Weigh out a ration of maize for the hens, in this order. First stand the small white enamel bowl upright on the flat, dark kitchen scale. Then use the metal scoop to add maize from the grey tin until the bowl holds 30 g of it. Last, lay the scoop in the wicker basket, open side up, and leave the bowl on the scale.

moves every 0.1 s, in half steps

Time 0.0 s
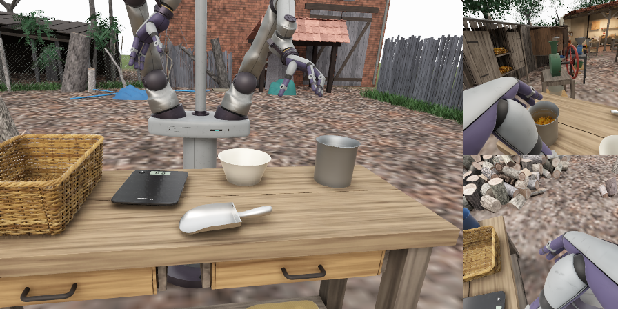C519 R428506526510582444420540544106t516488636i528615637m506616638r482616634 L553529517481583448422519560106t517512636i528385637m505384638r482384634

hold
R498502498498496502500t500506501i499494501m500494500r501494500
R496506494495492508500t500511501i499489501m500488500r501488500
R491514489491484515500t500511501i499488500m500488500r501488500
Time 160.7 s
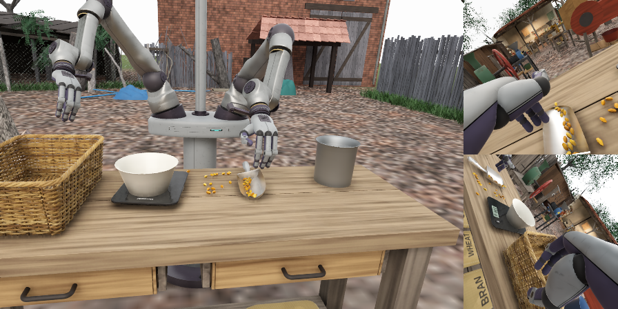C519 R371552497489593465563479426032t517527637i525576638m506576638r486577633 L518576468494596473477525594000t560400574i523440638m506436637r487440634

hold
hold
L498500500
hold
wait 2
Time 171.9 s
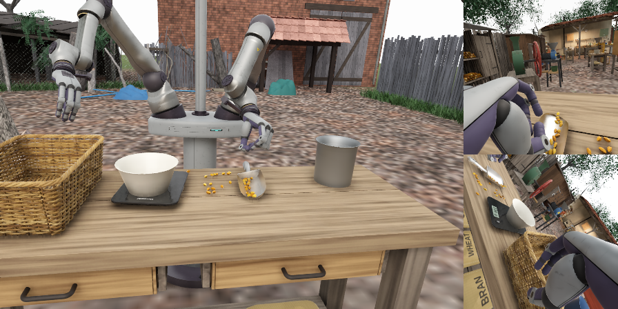C519 R371552497489593465563479426032t517527637i525576638m506576638r486577633 L512571475482581444434532568000t517462613i524436614m506464598r489469588

L488510507507448455500
L489508509511444461500
L489506511514442471500
L489506513517440483500
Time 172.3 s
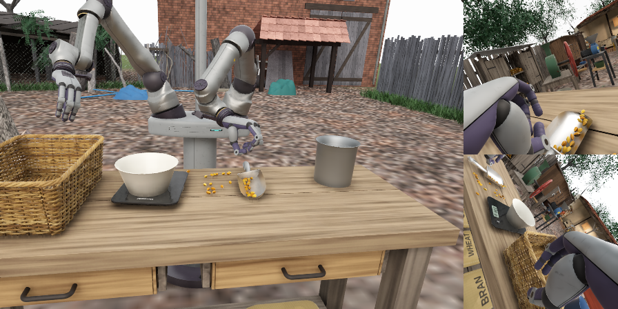C519 R371552497489593465563479426032t517527637i525576638m506576638r486577633 L512573478528584453423549541000t517462613i524436614m505464598r489469588

L489506515519438493500
L494504521522438504500
L494504525523442512500
L494502523520450521500
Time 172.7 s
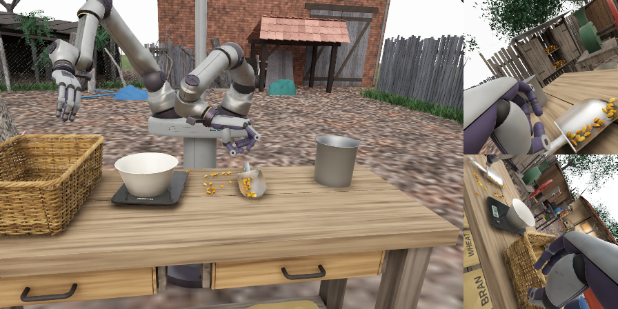C519 R371552497489593465563479426032t517527637i525576638m506576638r486577633 L511574483542589480412545514000t517462613i524436614m506464598r489469588

L494502521518460523500
L497500514513472519500
L497500508507484514500
L498498504502492506500
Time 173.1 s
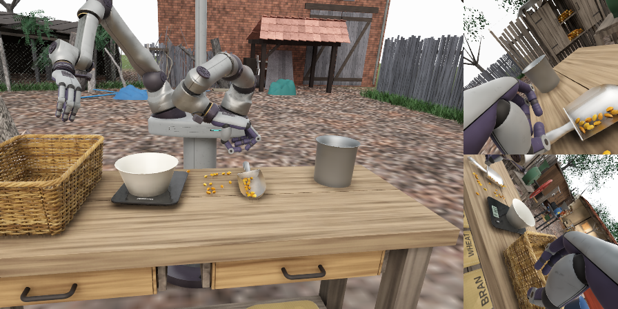C519 R371552497489593465563479426032t517527637i525576638m505576638r486577633 L509575488531595501405531494000t517462613i524436614m506464598r489469588

hold
L502500500500500500500
hold
hold
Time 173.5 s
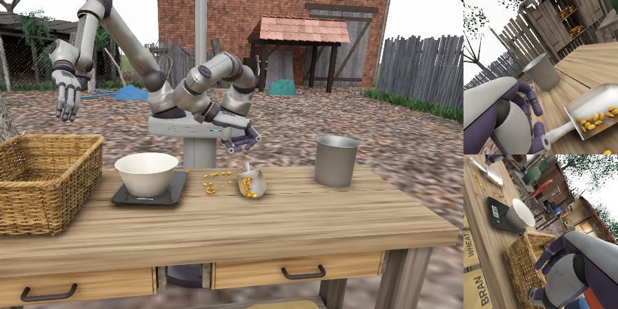C519 R371552497489593465563479426032t517527637i525576638m506576638r486577633 L509575488529596502405530492000t517462613i524436614m505464598r489469588

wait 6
Lt503501504m500503502r500503503
Lt507498510m500496509r500500506
Lt506499510m500492511r500499507
Lt503503510m500492511r500498507
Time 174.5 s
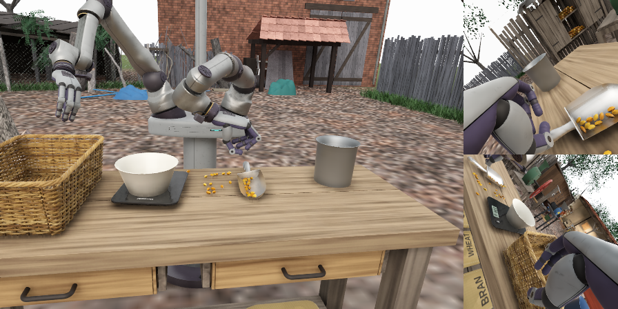C519 R371552497489593465563479426032t517527637i525576638m505576638r486577633 L509575488529596502405530492000t523461623i524436614m505459608r489469595

Lt500505508m500491510r500499506
Lt499505506m500490510r500499505
Lt498504505m500489510r500499505
Lt498504504m500489509r500499505
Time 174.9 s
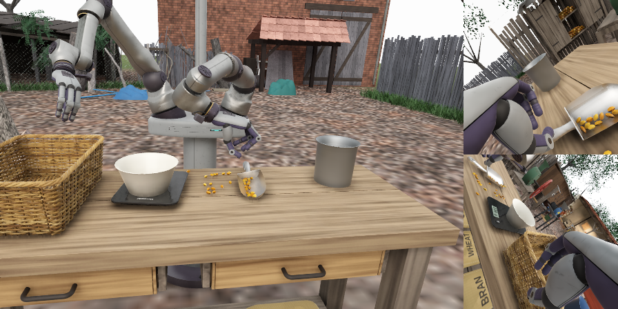C519 R371552497489593465563479426032t517527637i525576638m505576638r486577633 L509575488529596502405530492010t522468632i524436614m506446621r489468602

Lt498503503m500488508r500499505
Lt498502502m500487508r500499505
Lt498500501m500490506r500499505
Lt497503501m500493505
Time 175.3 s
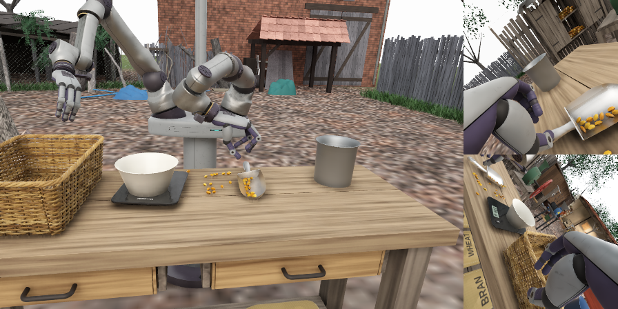C519 R371552497489593465563479426032t517527637i525576638m505576638r486577633 L509575488529596502405530492019t519470635i524436614m506433630r489467608

Lt497505502m500495504
Lm500496504
Lm500496504
Lm500496503
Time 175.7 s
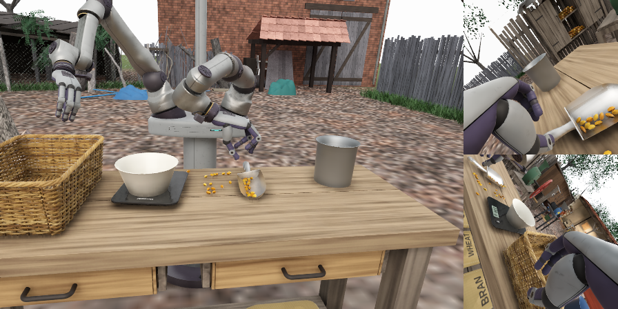C519 R371552497489593465563479426032t517527637i525576638m506576638r486577633 L509575488529596502405530492027t517475637i524436614m506427635r489467609

Lm500496503
hold
Lm500499501
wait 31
L500508500
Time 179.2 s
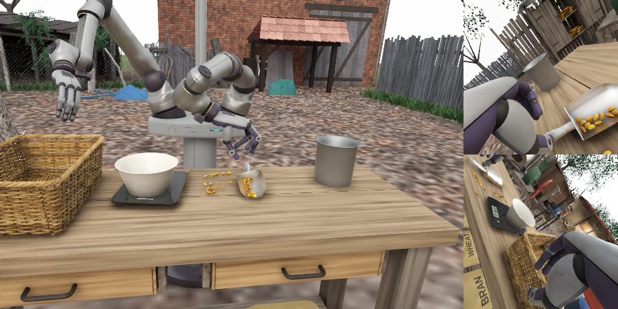C519 R371552497489593465563479426032t517527637i525576638m505576638r486577633 L509575488529596502405530492029t517475637i524436614m505423638r489467609

L500516500
L500526502
L502534502
L504540500
